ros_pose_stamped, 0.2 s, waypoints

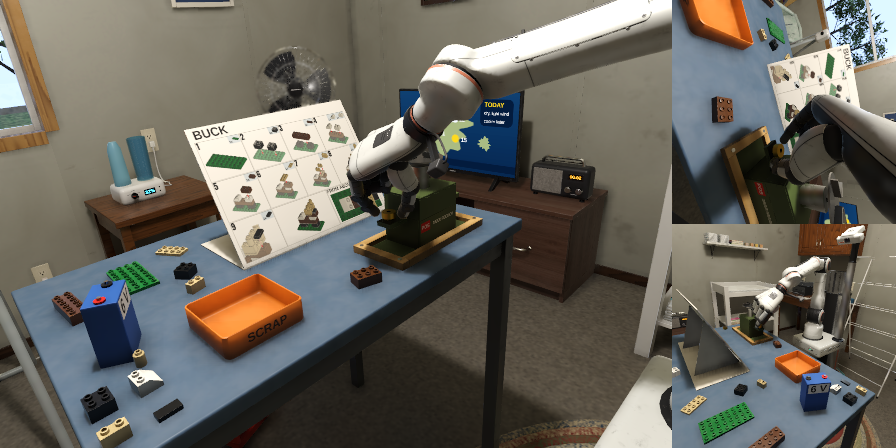R 598 91 98, 23 -43 -87, 88 47 0, 18, tips 22 39 177, 22 94 178, 9 63 93, -14 58 84, -32 59 76. Base. Camera 57 679 398, 71 -60 -37, -67 -74 -9
pose: {position: {x: 0.5977, y: 0.0913, z: 0.0983}, orientation: {x: 0.500, y: 0.828, z: -0.130, w: 0.219}}
gripper: {position: 0.0181}
thumb: {thumb_x: 0.0223, thumb_y: 0.0392, thumb_z: 0.1766}
index: {index_x: 0.0217, index_y: 0.0942, index_z: 0.1778}
middle: {middle_x: 0.0093, middle_y: 0.0629, middle_z: 0.0934}
ring: {ring_x: -0.0140, ring_y: 0.0581, ring_z: 0.0838}
little: {little_x: -0.0316, little_y: 0.0588, little_z: 0.0764}
base: {forward: 0.0000, left: 0.0000, turn_left: 0.000}

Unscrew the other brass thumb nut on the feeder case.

pose: {position: {x: 0.5998, y: 0.0922, z: 0.0990}, orientation: {x: 0.661, y: 0.704, z: -0.177, w: 0.187}}
gripper: {position: 0.0167}
thumb: {thumb_x: 0.0216, thumb_y: 0.0398, thumb_z: 0.1766}
index: {index_x: 0.0216, index_y: 0.0941, index_z: 0.1778}
middle: {middle_x: 0.0090, middle_y: 0.0618, middle_z: 0.1051}
ring: {ring_x: -0.0140, ring_y: 0.0576, ring_z: 0.0900}
little: {little_x: -0.0307, little_y: 0.0561, little_z: 0.0842}
base: {forward: 0.0001, left: -0.0003, turn_left: 0.001}
